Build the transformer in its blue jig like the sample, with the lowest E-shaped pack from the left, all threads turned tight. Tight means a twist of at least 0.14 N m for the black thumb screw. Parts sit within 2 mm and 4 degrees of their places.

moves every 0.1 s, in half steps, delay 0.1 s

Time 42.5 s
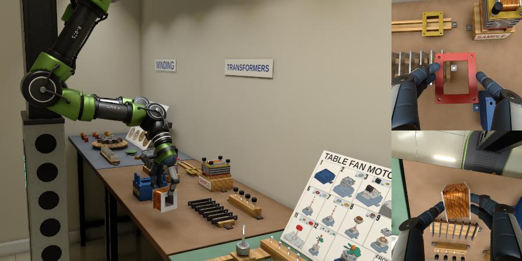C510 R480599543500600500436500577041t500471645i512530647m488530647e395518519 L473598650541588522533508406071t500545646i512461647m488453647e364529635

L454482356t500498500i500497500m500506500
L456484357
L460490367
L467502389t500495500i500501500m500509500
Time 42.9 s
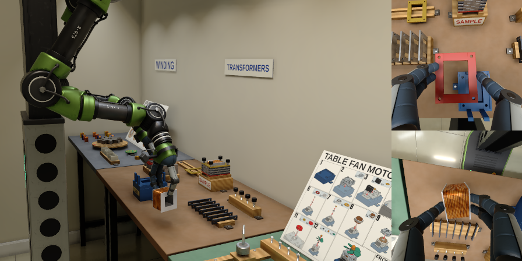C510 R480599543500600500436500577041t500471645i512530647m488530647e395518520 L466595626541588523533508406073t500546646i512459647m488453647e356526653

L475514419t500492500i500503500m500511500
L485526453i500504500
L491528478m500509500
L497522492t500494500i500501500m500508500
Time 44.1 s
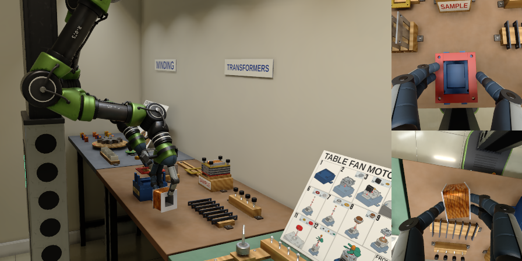C510 R480599543500600500436500577041t500471645i512530647m488530647e395518519 L462600613542588521533507406070t500545645i512461647m488453647e364527665

Lt500495500i500499500m500508500
Lt500497500i500498500m500507500
Lt500498500i500497500m500507500
Lm500506500
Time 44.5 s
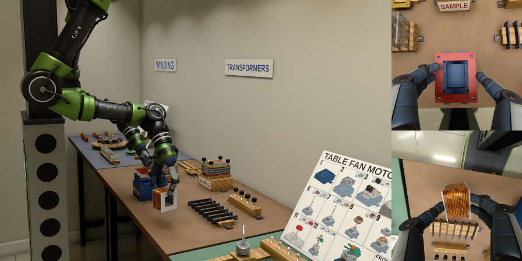C510 R480599543500600500436500577041t500471645i512530647m488530647e395518519 L462600613542588521533507406071t500545645i512461647m488453647e364527665

L499500502t500498500i500498500
L501500503t500496500i500499500m500508500
Lt500495500i500501500m500509500
Lt500494500i500502500
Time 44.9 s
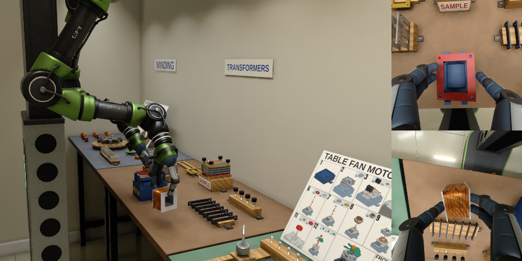C510 R480599543500600500436500577041t500471645i512530647m488530647e395518519 L462600613542588521533507406068t500544645i512459647m488457647e364527665

Lt500502500i500497500m500498500
Li500497500
hold
hold
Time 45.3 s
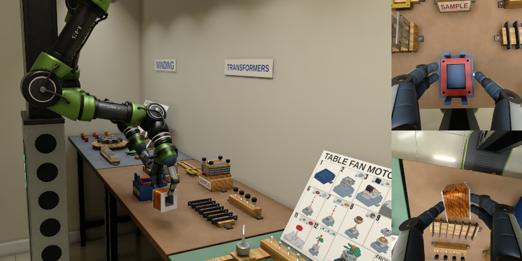C510 R480599543500600500436500577041t500471645i512530647m488530647e395518519 L462600613542588521533507406069t500544645i512457647m488457647e364527665

Ri500481494m500481494
hold
hold
hold
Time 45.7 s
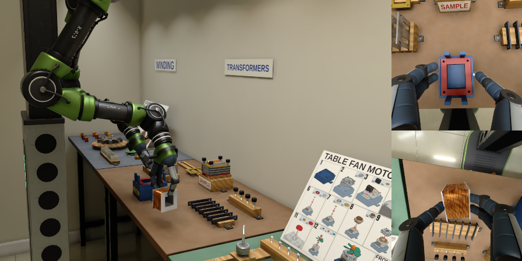C510 R480599543500600500436500577041t500471645i512529646m488529646e395518519 L462600613542588521533507406070t500544645i512457647m488457647e364527665

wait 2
R505494513509508495500 L500492504503502499500
R513492528521518488500 L500482509508504497500
R520488552540538482500 L502472528522512495500
R522486570556554476500 L505466549539524492500t500496500i500504500m500504500
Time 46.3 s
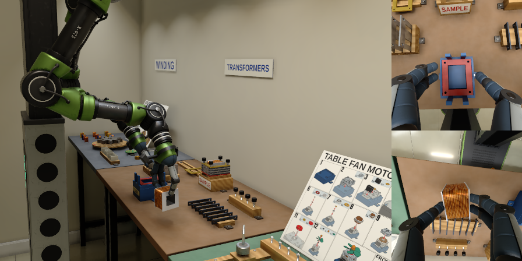C510 R482599546504600507441497580041t500471645i512529646m488529646e395518520 L462598614543587523532509406070t500544645i512457647m488457647e364527665

R517484584569570478500 L507468577559538488500t500488500i500512500m500512500
R509482587573582482500 L507476597576550490500t500488500i500512500
R500482582574590489500 L503484604586560492500t500488500i500512500m500512500
R497480576572594497500 L502492606589566499500t500488500i500512500m500513500
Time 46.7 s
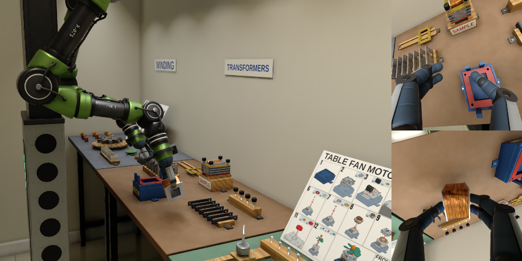C510 R485596562528587540480464591041t500471645i512529646m488529646e393516517 L464593629557571542508546411046t500532645i512469647m488468647e359525665

R493480570569598504500 L501500600588570507500t500488500i500512500m500513500
R493480565565600512500 L501506596586574515500t500488500i500512500m500513500
R493482561561602516500 L504510588582578519500t500497499i500503499m500503499
R496482560558602522500 L510512585579580525500t500490496i500508497m500508497
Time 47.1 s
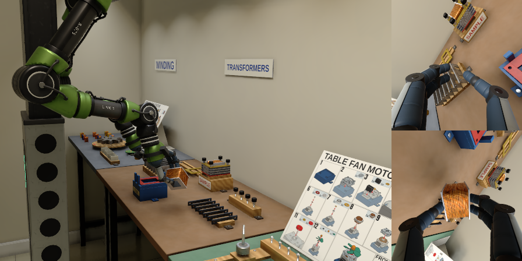C510 R485593574552571548529433568041t500471645i512529646m488529646e399515506 L464593646572552545474581448020t500519645i512481647m488482647e352523660

R496480560556604527500 L516512583574582531500t500498499i500502499m500503499
R495480562553604532500 L520514583571582537500t500491498i500507499m500508498
R493478565551602538500i500483495 L525512587566582543500t500487495i500511497m500511496
R493478570548600543500 L525512592563582548500t500484493i500513495m500513495
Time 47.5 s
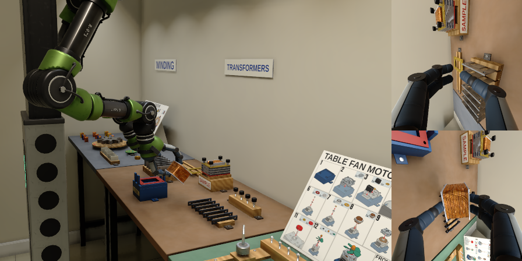C510 R484590584565568534567428516041t500470645i512529646m488529646e412518500 L468595660581551529446584503003t500509642i512489644m488490644e351524644

R489476574545598550500 L520512601559582557500t500505503i500497502m500497502
R483476576541596558500 L514512609554580564500t500512506i500492504m500491504
R473476580536592564500 L502512616546576571500m500491504
R462476579530588572500 L490510622540572579500
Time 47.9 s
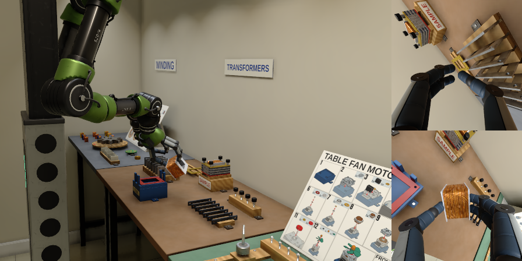C510 R483587594558579518579450465041t500471645i512529646m488529646e419523504 L471597674573567514436559549008t500513644i512487646m488488645e360527634

R450480576522582579500 L471508624530568585500
R440484569515578585500 L455508621521564590500
R434494559507570588500 L443512608510554589500
R430504548499560584500 L441516589502546583500
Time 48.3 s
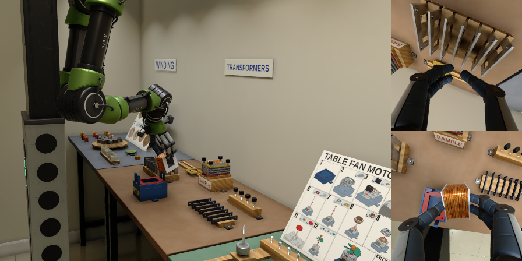C510 R474585607524597508565491425041t500471645i512529646m488529646e425528515 L465600694537593505443518580013t500516645i512486646m488485647e378533634

R440520533496544569500 L450520562497532565500
R454534518494530550500 L464524538496522545500
R472544507497516530500 L478520518
R487546500 L488514506
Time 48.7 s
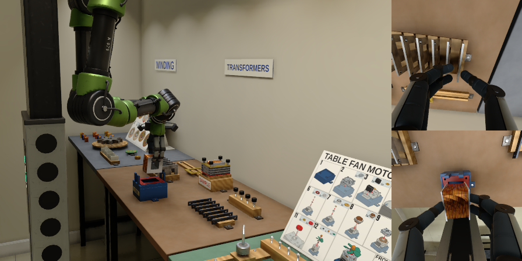C510 R464589613488599505544510411041t500471645i512529646m488529646e429531523 L457604705503600500456501590013t500516645i512486646m488485647e391535641

R495534497 L496506500501502503500
R497522496
hold
hold
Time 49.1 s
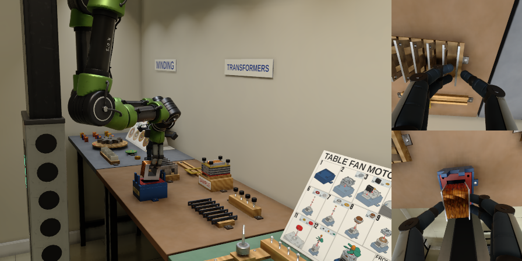C510 R463595612484599505542511410041t500471645i512529646m488529646e429532524 L456605705500600500457500590013t500516645i512486646m488485647e393535641

hold
R498496499
R498496499
hold
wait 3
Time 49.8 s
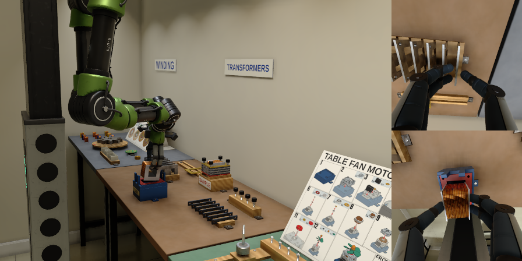C510 R463596613484599505542511410041t500471645i512529646m488529646e429532524 L456605705500600500457500590013t500516645i512486646m488485647e393535641

hold
L496498498
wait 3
L498502499
R500494500 L498506499
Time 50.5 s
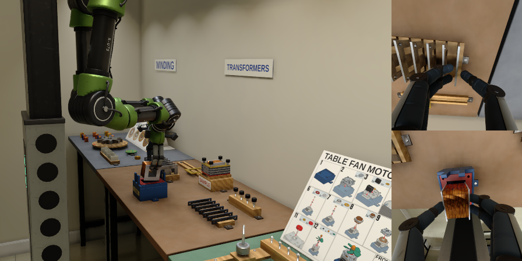C510 R463596613484599505542511410041t500471645i512529646m488529646e429532524 L455605705500600500457500590013t500516645i512486646m488485647e393535641

R500496500499500502500 L496512498
R499496502 L496516500
R497500501 L494522499
R498504499 L496526500
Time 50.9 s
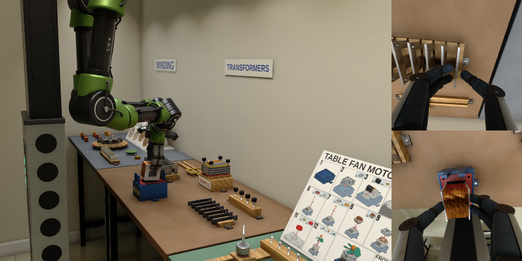C510 R463596613483599504542511410041t500471645i512529646m488529646e429532525 L455608705500600500457500590013t500516645i512486646m488485647e393535642

R499504497 L496526498
R499504497 L498524499t500496500i500504500m500504500
R499502497 L499516497i500505500m500505500
R499500497 Lt500495500i500505500m500505500
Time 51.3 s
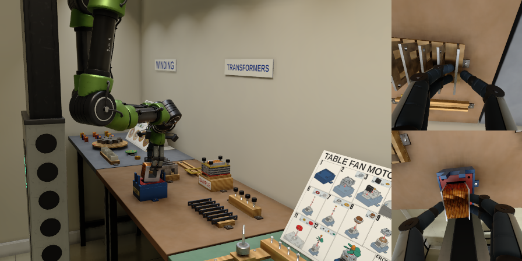C510 R463597613483598504542511410041t500471645i512529646m488529646e430532525 L455612705500600500457500590009t500514645i512487647m488487647e393535642

R499498497496500498500 L498506495t500495500i500505500m500505500
R497496501493498497500 Lt500495500i500504500m500505500
R497496505489498495500 Lt500499500i500499500m500501500
R497498507487498494500 L496504498t500492496i500505497m500505497
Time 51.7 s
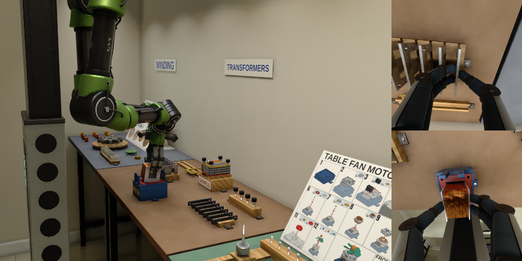C510 R463597613485599501543508410041t500471645i512529646m488529646e431532526 L455612705501600500457500590002t500510646i512492647m488492647e394535642

R498498508489498495500 L496498498t500485492i500511495m500511495
R499498506491500496500 L496488498t500480488i500516492m500515492
R498498504495500493500 L497466496t500481490i500515493
R496498500497500492500 L499440497i500516493m500516493
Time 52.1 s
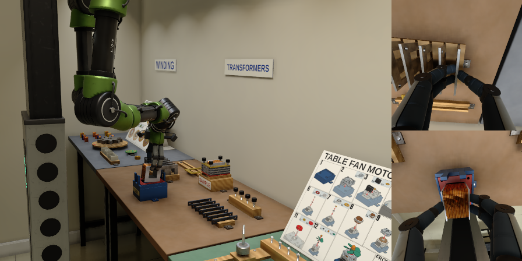C510 R463598614487599496543502410041t500471645i512529646m488529646e433533527 L455611705500600499457501590000t500508644i512492646m488492646e393535642

R492498498503500490500 L499416497t500483491
R491500496505500489500 L496404498
R491502496506500487500 L496412498
R491504496506500487500 L498432499
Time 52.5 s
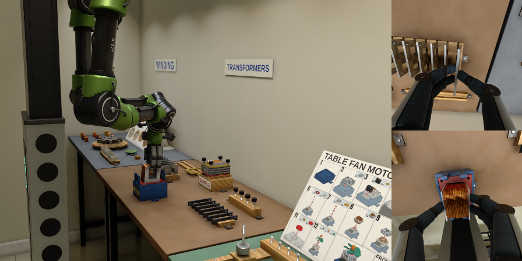C510 R462598614493600497543500410041t500471645i512529646m488529646e433532525 L455598705500600500457500590000t500508644i512492646m488492646e391535641

R491506496504500491500 L499458497
R493508497503500493500
R495508497
R496508498
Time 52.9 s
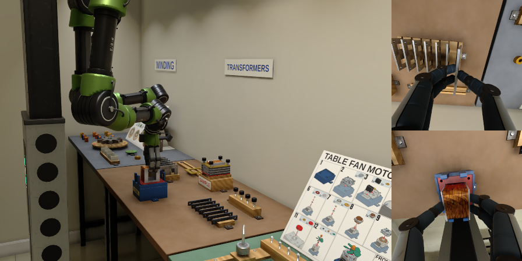C510 R461600614498600499543500410041t500471645i512529646m488529646e432532521 L455591705500600500457500590000t500508644i512492646m488492646e391535640

R496506498 L498498499
R496504498
hold
R498498499
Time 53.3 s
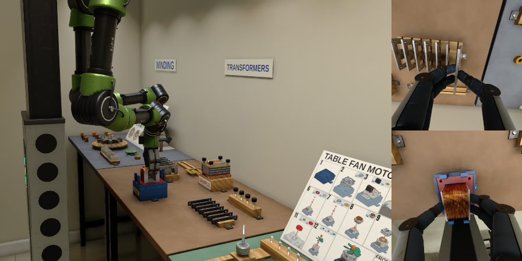C510 R461602614499600499543500410041t500471645i512529646m488529646e432532521 L455591705500600500457500590000t500508644i512492646m488492646e391535640

hold
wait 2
Rt500510498i500491498m500491498 L494496484489500495500t500475485i500522488m500523487
Rt500501500i500499500m500499500 L490496466475500488500t500473482i500525486m500525485
Rt500499500i500501500m500501500 L484500437453500477500t500472482m500526485
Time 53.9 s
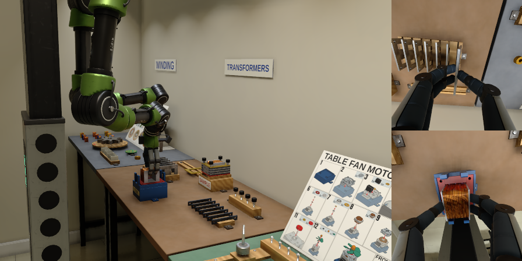C510 R461602614499600499543500410041t500470645i512529646m488529646e432532521 L455591705501600499457502590000t500508644i512492646m488492646e391535640

Rt500498500i500503500m500502500 L478504412432500467500
R498492499t500497500i500504500m500503500 L473510389415500459500t500473483i500525485
R498482499t500494500i500506500m500506500 L470516377404500454500
R501464498502498496500 L470526368399500451500
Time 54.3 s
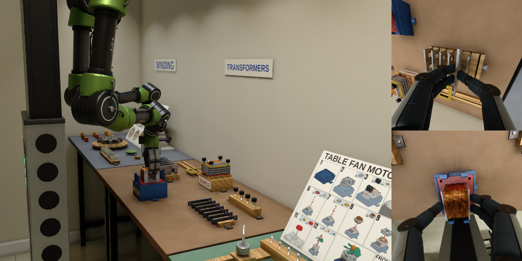C510 R461601614499600499543500410047t500467645i512532646m488532646e432532521 L452592691516593466460538583000t500507644i512492646m488493646e388534636

R508448497502494492500 L471534366397500451500
R527442495503482475500 L472544364397500451500
R548444492503470457500t500496500i500504500m500504500 L474550365400498450500
R569456486502454436500t500488500i500512500m500512500 L480552371411498455500
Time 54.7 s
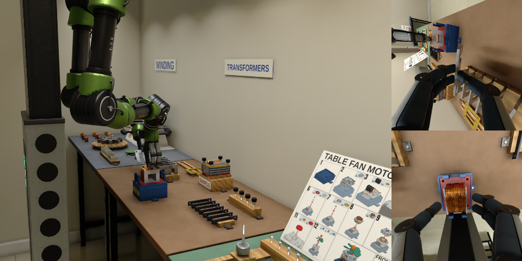C510 R464593613507600501548498412057t500462645i512537646m488536646e431531519 L447598665538544419481590540000t500507644i512492646m488493646e389534632

R582466482499440424500t500480500i500520500m500520500 L488552381425498462500
R585474472493428417500t500480500i500520500m500520500 L499548400448498475500
R583478467487422416500t500487500 L509542418468500484500
R574482462479418419500 L514528438
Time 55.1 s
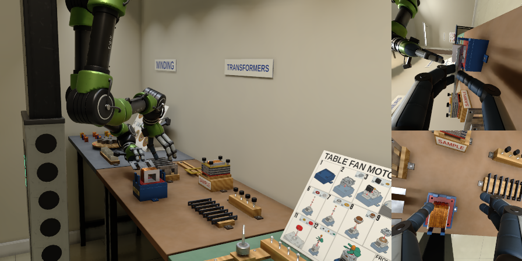C510 R476588611541591508567476429093t500444646i512554647m488554647e431530515 L446605648543502410499600502000t500507644i512492646m488493646e391535635

R566488461473414423500 L513516455
R558496459468412429500 L509508471
R550506462463410433500
R543516465459408438500 L502500492
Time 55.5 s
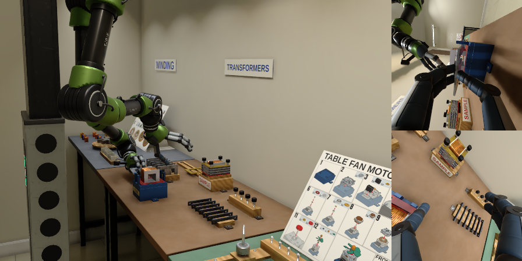C510 R489585605569567525572437470104t500438646i512560646m488560647e426526508 L448608639543495410502600495000t500507644i512492646m488493646e391535637

R539524470455406441500
R536526475454406444500
R535528479450406447500
R536528482446406450500
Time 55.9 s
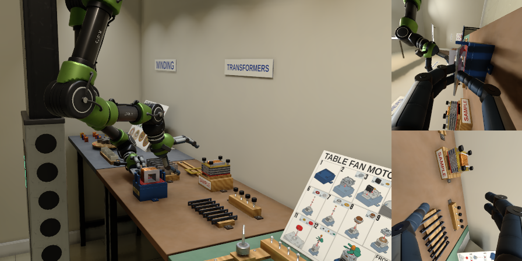C510 R496588600570551549547415522104t500438646i512560646m488560647e418524507 L449608638543495410502600496000t500507644i512492646m488493646e391535636

R537526482446406452500
R541526484442408454500 Lt500474484i500526485m500526484
R544524483439410455500
R547524481435412455500
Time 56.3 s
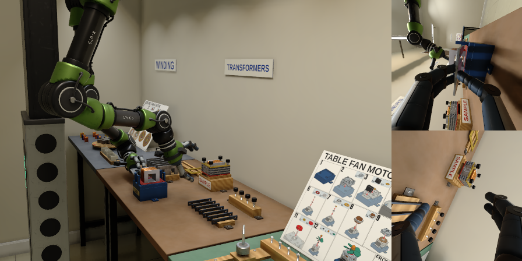C510 R503592598550553569493424564104t500438646i512560646m488560647e412526518 L449609638543495410502600496000t500507644i512493646m488493646e391535636

R551524478431414458500
R553524472426416460500
R556522467421418462500
R558522459417422465500
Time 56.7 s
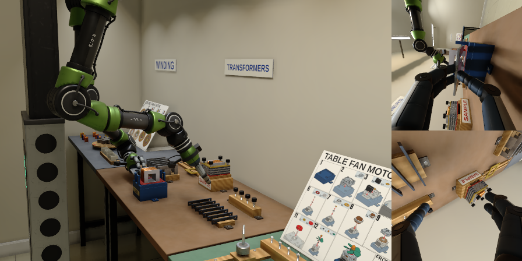C510 R510596595532567566448454572104t500438646i512560646m488560647e414528524 L449609638543495410502600496000t500507644i512493646m488493646e391535636

R558522453414426467500
R556522443411430473500
R554520435407432477500
R548520428402436482500
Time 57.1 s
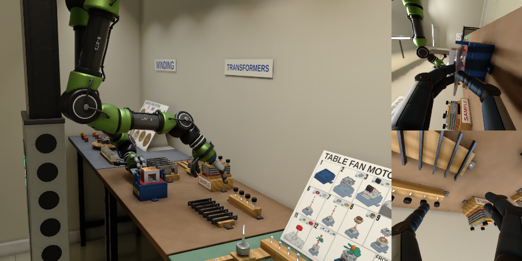C510 R520601587523589540415499552104t500438646i512560646m488560647e420531530 L449609638543495410502600496000t500507644i512493646m488493646e391535636

R543522421400438487500
R535522415397442493500
R527522411396444499500
R516522408395446505500
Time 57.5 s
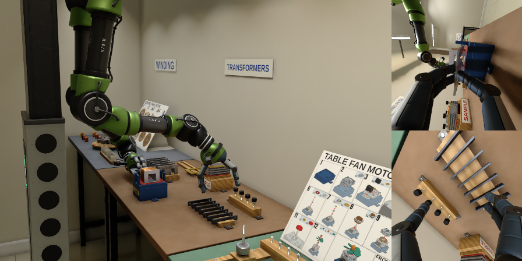C510 R528605573524597494404525510104t500438646i512560646m488560647e427533533 L449609638543495410502600496000t500507644i512493646m488493646e391535636

R509522407395448510500
R500526409400452514500
R493528417410456517500
R489532435430466515500
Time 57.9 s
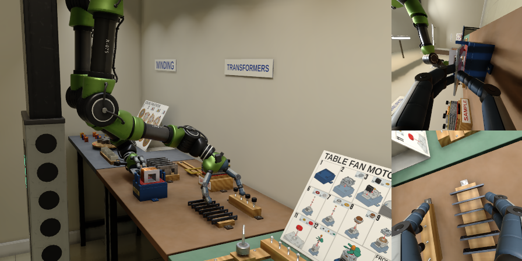C510 R530609555530577443407510464104t500438646i512560646m488560647e431534536 L449609638543495410502600496000t500507644i512493646m488493646e391535636

R489532453450476511500
R492528474472488507500
R497520488
Lt500475485i500526484m500527483
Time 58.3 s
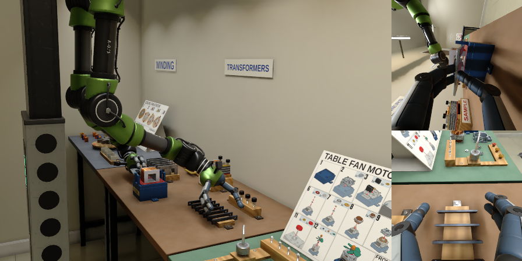C510 R529614547534560428413492452104t500438646i512560646m488560647e433534537 L449609638543495410502600496000t500507644i512493646m488493646e391535636

hold
hold
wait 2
R498502499 L498500499498500499500
R497506501 L498502499496500498500
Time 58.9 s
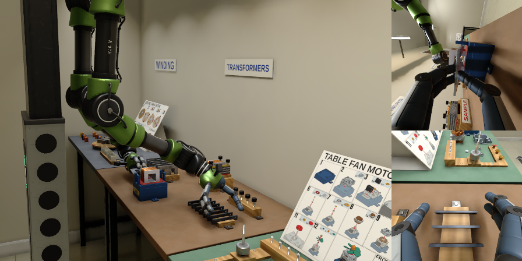C510 R529615547534560428413492452104t500438646i512560646m488560647e434534537 L449609638543495410502600496000t500508644i512493646m488493646e391535636

R497512501 L498506499495500497500
R499518502 L499508497493500497500
R500524500 L501510494494500495500
R500528500 L505508489495500496500
